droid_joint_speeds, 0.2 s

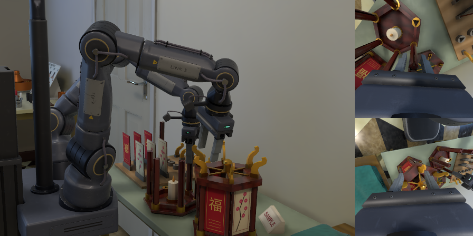R joints -18 -1 -50 93 -3 86 -32, 322 -408 292, 1 29 -96, 1 96 29, 56. L joints -36 50 2 79 -19 64 7, 464 -76 154, 0 0 -100, 65 76 0, 37. Torso joints 447. Base. Camera -312 -1381 642, 47 85 -22, 88 -48 2

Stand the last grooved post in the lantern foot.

[0.00, 0.00, 0.00, 0.00, 0.00, 0.00, 0.00, 0.49, -0.04, -0.10, 0.02, -0.12, 0.03, 0.23, -0.02, 0.62, 0.000, 0.000, 0.000, 0.00]
